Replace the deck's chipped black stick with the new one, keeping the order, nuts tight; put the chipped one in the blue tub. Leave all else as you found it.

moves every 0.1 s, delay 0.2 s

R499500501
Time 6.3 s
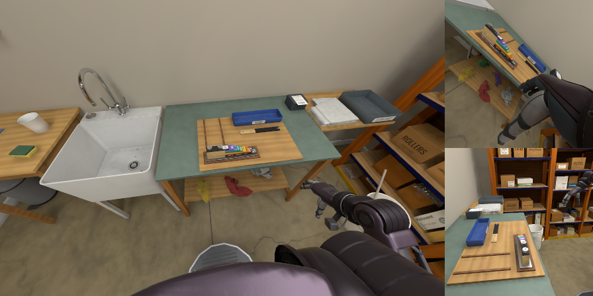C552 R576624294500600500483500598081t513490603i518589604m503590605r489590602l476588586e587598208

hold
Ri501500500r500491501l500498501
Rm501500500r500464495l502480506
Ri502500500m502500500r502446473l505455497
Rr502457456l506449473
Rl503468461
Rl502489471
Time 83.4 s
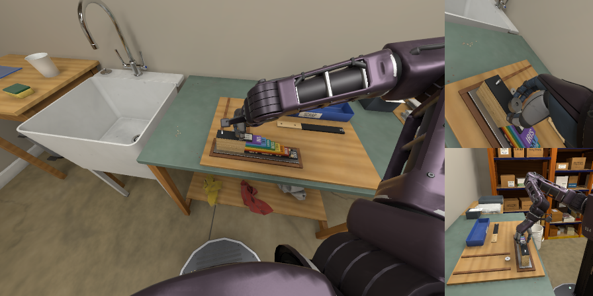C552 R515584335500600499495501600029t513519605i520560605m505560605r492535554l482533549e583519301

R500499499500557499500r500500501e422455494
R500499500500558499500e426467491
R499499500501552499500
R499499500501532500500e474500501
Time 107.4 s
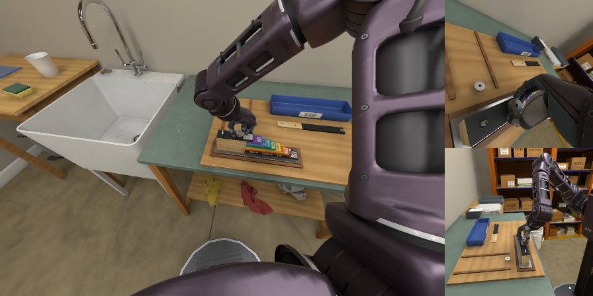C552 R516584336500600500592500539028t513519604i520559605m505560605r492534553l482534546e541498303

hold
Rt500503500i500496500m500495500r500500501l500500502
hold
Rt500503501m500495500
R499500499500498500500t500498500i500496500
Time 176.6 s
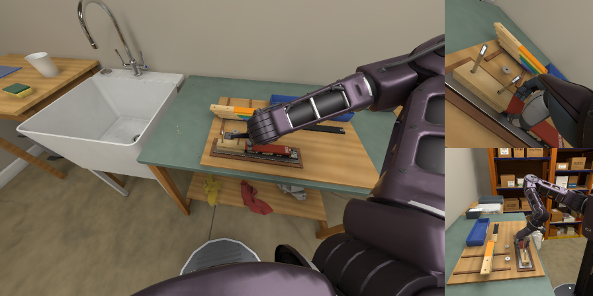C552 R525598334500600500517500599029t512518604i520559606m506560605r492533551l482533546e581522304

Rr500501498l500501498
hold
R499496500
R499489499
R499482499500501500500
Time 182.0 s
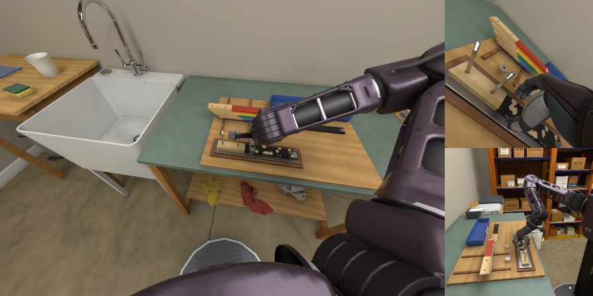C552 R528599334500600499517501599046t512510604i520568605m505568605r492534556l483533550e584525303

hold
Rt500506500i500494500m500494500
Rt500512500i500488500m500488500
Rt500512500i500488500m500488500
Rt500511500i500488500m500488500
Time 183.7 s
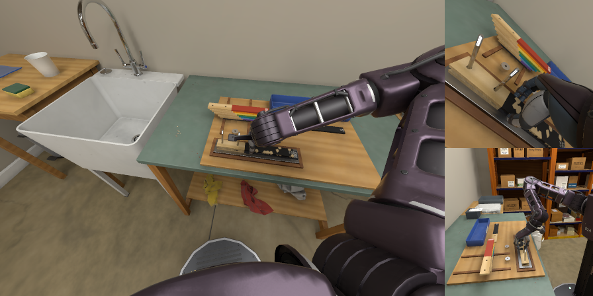C552 R527599334500600500517500599029t513517604i520559605m505559605r492533551l482533546e584525303

hold
R499495500499499498500m500491497r500501499l500501499
R499489500498499497500
R499484499
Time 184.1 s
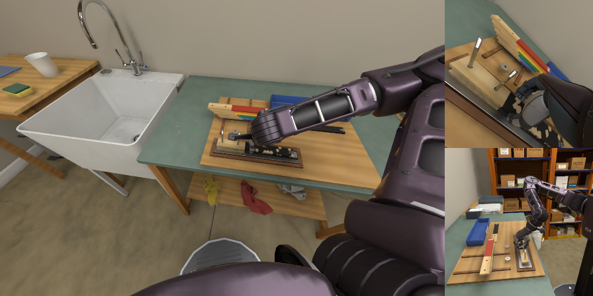C552 R527599334500600500517500599029t512518604i520559605m505559605r492533549l482534544e584524303

R499480499500500499500
R499479499r499501499
R499479499
R499479499
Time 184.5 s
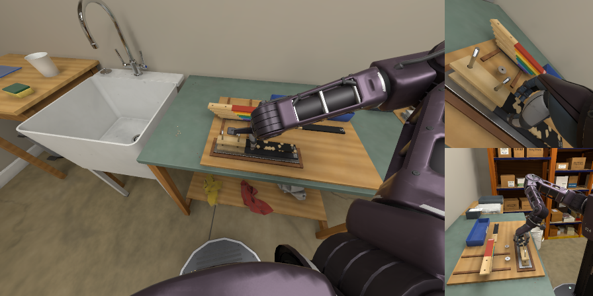C552 R528593334503600498516502599029t512518604i520559605m505559605r492534548l482535543e584521301

R499479499e502488492
R499480500e501488492
R499483500
R499489499
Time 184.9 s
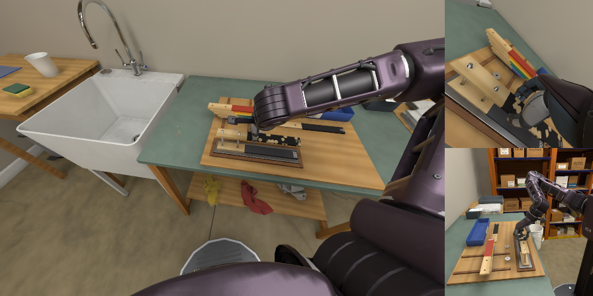C552 R528583334503600498516501599029t512518604i520559605m505559605r491535547l482535543e585515297

hold
hold
hold
R509500509
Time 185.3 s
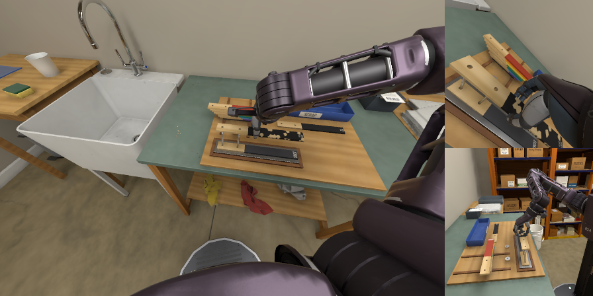C552 R528579334503600498516502599029t512518604i520559605m505559605r491535547l482535543e586514296

R520499519
R530499526
R536499530
R538500533e518513488
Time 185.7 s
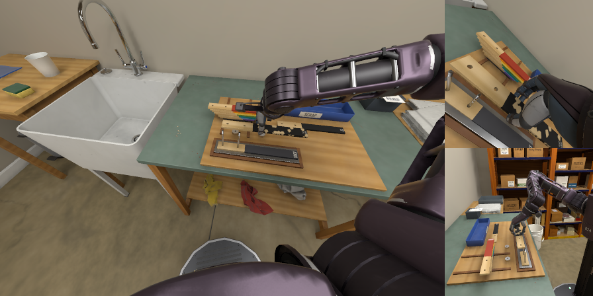C552 R535579341503600498516502599029t512518604i520559605m505559605r491535547l482535543e591518293

R537499533e515515491
R536499533e513518494
R537500533e510520497
R537501533501500499500e507519499
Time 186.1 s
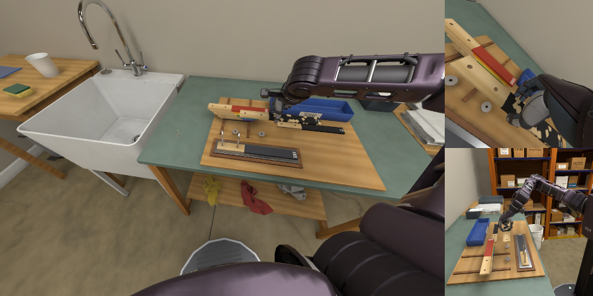C552 R549580354503600497516502599029t512518604i520559605m505559605r491535547l482535543e597523290

R537503532e504518502
R537505532
R537507533
R535509533
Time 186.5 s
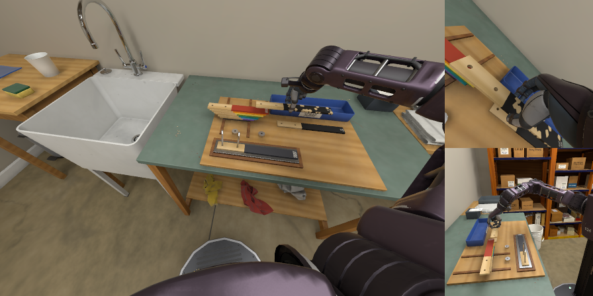C552 R566581368503600497516502599029t512518604i520559605m505559605r491535547l482535543e600530290

R535512532
R534513531
R533512530
R526510525
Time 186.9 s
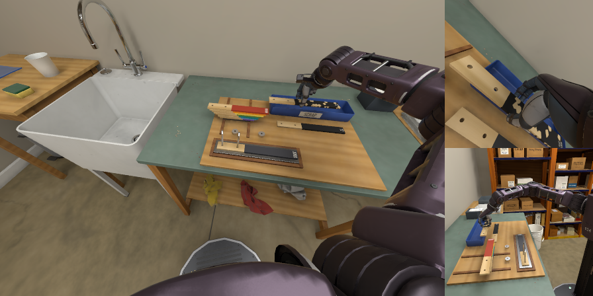C552 R584586383503600497516502599029t512518604i520559605m505559605r491535547l482535543e596535296

R518507518
R508503509
hold
hold
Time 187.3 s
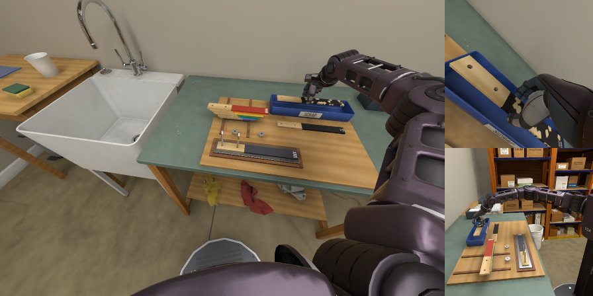C552 R593590391503600498516502599029t512518604i520559605m505559605r491535547l482535543e591539301

hold
R499499500
hold
R500502500
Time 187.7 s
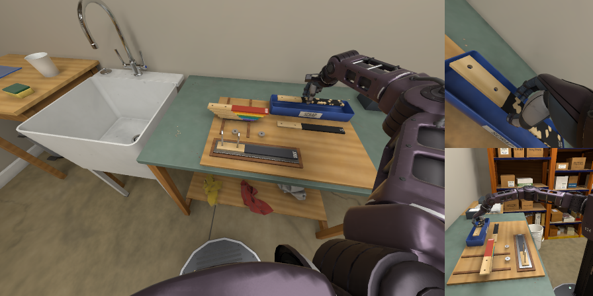C552 R593590392503600498516501599029t512518604i520559605m505559605r491535547l482535543e590539302

R503508500500500501500
R504515501
R503519500500500501500
R501520499500500501500
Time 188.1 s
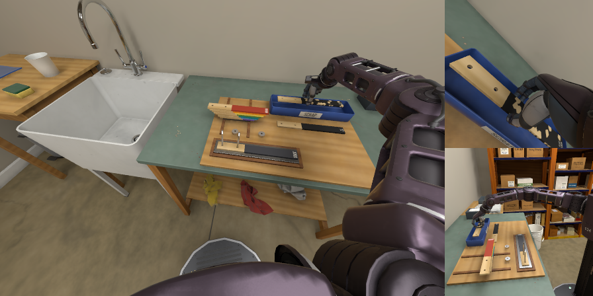C552 R594592392502600498516502599029t512518604i520559605m505559605r491535547l482535543e590540303

R500519499
R499515499e497505503
R499511499
R499505499
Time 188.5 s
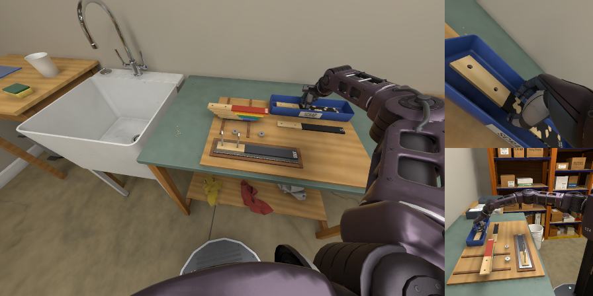C552 R595601392501600498516502599029t512518604i520559605m505559605r491535547l482535543e589545304

hold
R499499498
hold
hold
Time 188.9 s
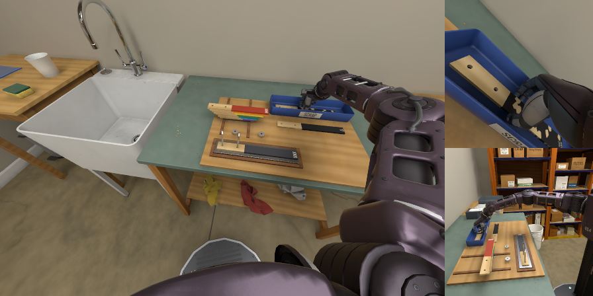C552 R595604392501600498516502599029t512518604i520559605m505559605r491535547l482535543e588546304

Rt500511498i500495499m500494498r500501500
Rt500502500i500499500m500499500r500501500
Rt500498500i500502500m500502500r500499500
R499498499t500497500i500504500m500504500r500499500
R499491499
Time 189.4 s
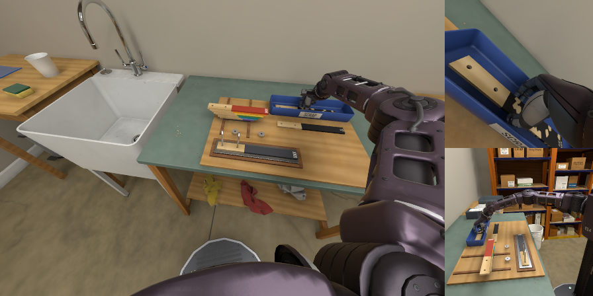C552 R595604392501600498516502599030t512517605i520559605m505559605r491536547l482535543e588546304

R499482499m500503500
R499477499r500500501l500500501
R499476499r500499503
R499478498t501500500i500501500l500498504
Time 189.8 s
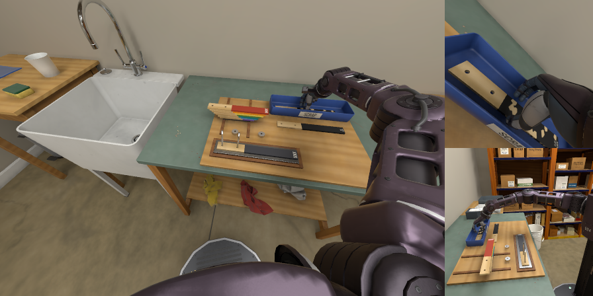C552 R595599392501600498516502599037t512514605i520563605m505564605r491535547l482535543e589543304

R499482498r500500506l500499503
R499490499
R499496499r500500503l501500501
Rr500500502l501500501
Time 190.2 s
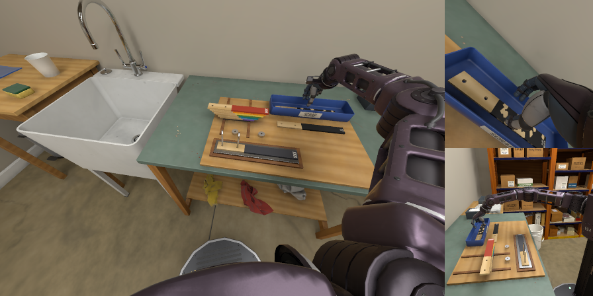C552 R595592392501600498516502599038t513514605i520564605m505564605r491534551l481533546e589541303

Rl500500501
Rl500500501
Rt500498501i499504501m500496498
Rt500490501i497512501m499485490
Rt500482500i496520500m499474474l500500501
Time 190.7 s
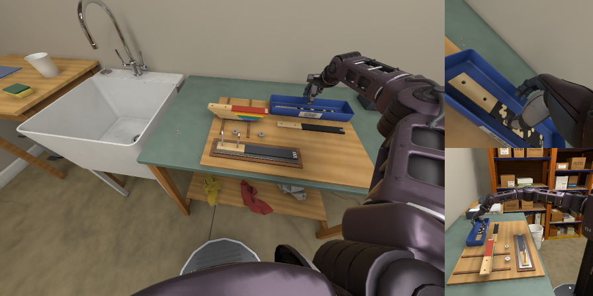C552 R595591392501600498516502599038t513513605i520565605m505563605r491534555l482534548e589541303

Rt500479498i495520498m500477466
Ri495513497m501488471
Rt500492498m501497485
Rm501499494
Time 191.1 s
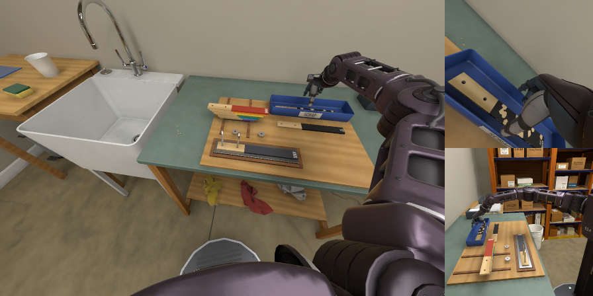C552 R595591392501600498516502599055t513495605i516586605m504537575r491534555l482534549e589541303

Rm500500496
Rt500501500i500499500l501499501
R499499493t500508500i499492497m500501498
R499499483t500514495i499488491
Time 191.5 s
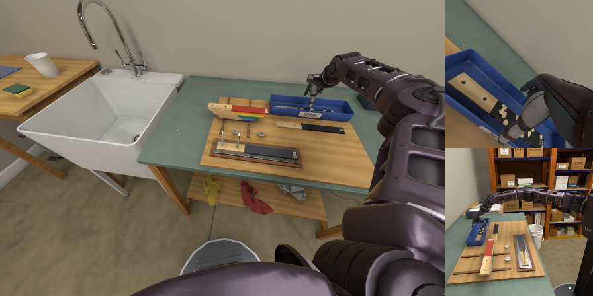C552 R595591392501600498516502599059t513490603i513586605m505536564r491534555l482534549e589541303

R499498476t500516489i500490489
R498498473501500501500t500512487i501492488
R497499474t500505497i500499499e520496476
R497500474t500504500i501494498m500500498r500500499l500500499
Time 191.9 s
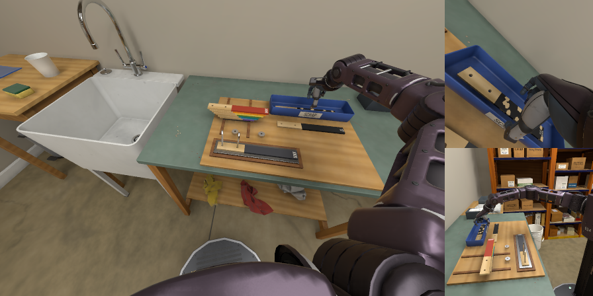C552 R594591385501600498516502599036t513506597i513572596m505537563r491534555l482533550e595539298

R497499474t500501499i500500499m499500500r501500500l500501500
R498500474500500500500t500503497i500496497m500500499r500500499l500500499
R499502476t500506497i500495498m500500497r500500498l500500498
R499505478500500501500t500500498i500500499m500500501r500500501l500500501
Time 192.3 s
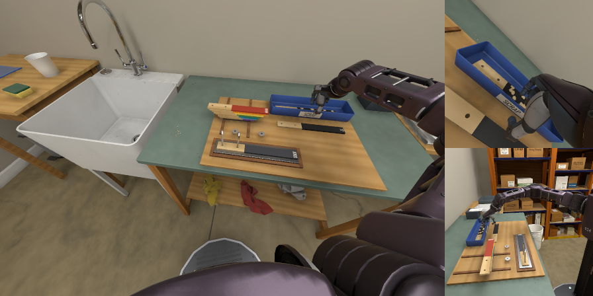C552 R594590375501600499516501599029t513511593i513568593m505537562r492534555l482533550e603539287

R498509483t500498499r500500501l500500501
R498513489500501500500
R499515494
R499516497500500500500
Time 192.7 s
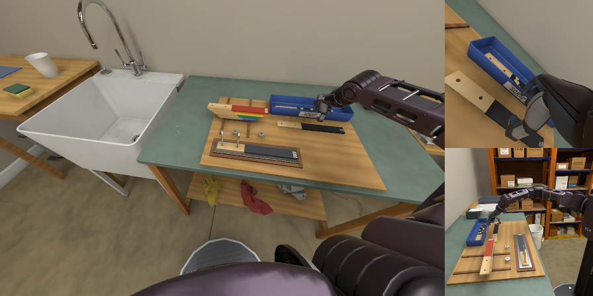C552 R593594367500600500516500599028t513512591i513567592m505537562r492534555l482533550e608542280

R499516499
R499515499
R499510499
R499504500501500500500
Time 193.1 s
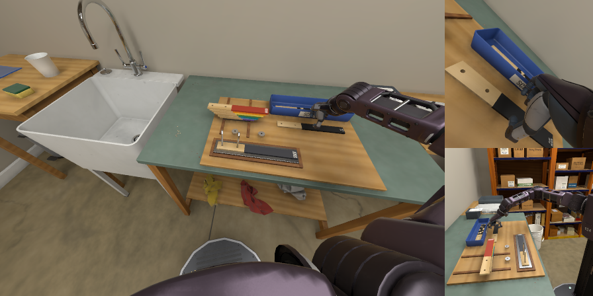C552 R593601366500600499517500599029t513511591i513568592m505537563r492534555l482533550e609544279

hold
R499500499
hold
R500502499
R501505500
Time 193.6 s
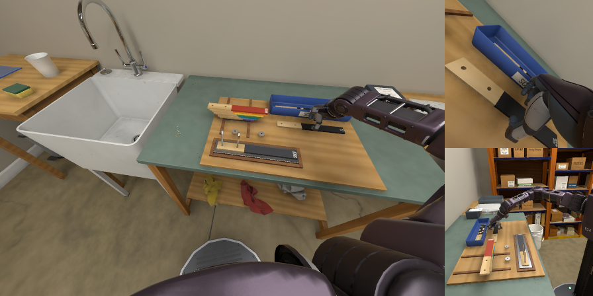C552 R593603366500600500517500599029t513511591i513568592m505537563r492534555l482533550e609544279

R501508500
R500508500
R499507500
R499507499
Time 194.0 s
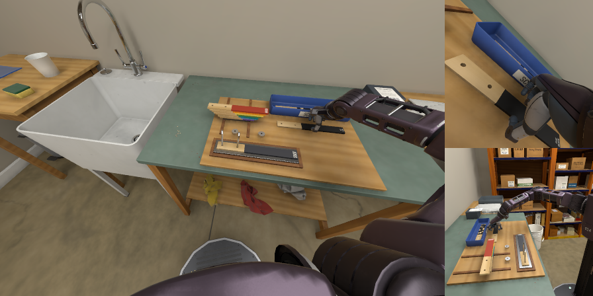C552 R594605366500600500517500599029t513511591i513568592m505537563r492534555l482533550e609545279

R499505499
hold
hold
Ri500499500
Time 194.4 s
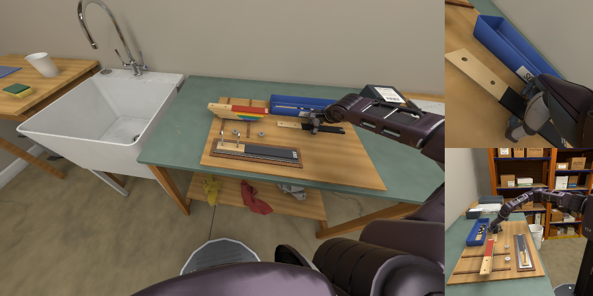C552 R594608366500600500517500599029t513511591i513568592m505537563r492534555l482533550e608545280

Rt501511500i501488500
Rt501513500
Ri501488500
Rt500502500i500498499
Rt500500498i501494497m500500498r500500499l500500499
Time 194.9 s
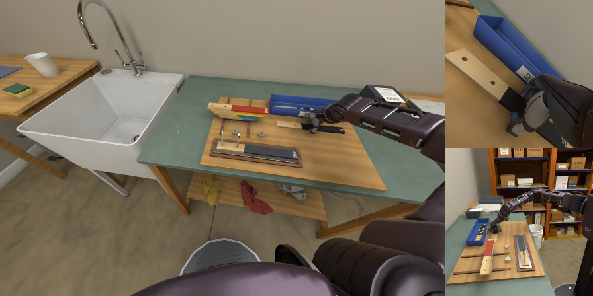C552 R594608366500600500517500599018t513518592i514560593m505537563r492534555l482533550e608545280

Rt500505497i502491495m500500497r500500497l501500498
Rt501507497i502490496
Rt501509497i502489496m500500497l501500498
R499495499t501510497i502488496r500500498l500500498
R499488499m501500497r500500498
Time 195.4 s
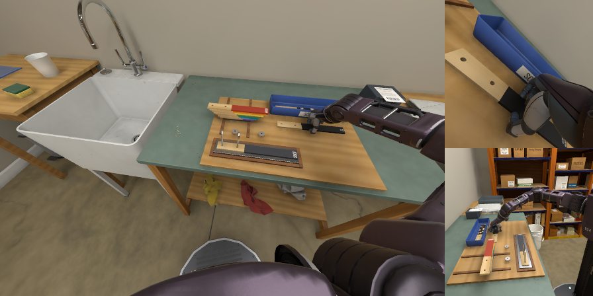C552 R594608366500600500517500599019t514517591i514559591m505537560r492534553l482533548e608545280

R499478499r500500498l500500498
R499469499
R499462500m500500497r500500498l500501498
R499459499
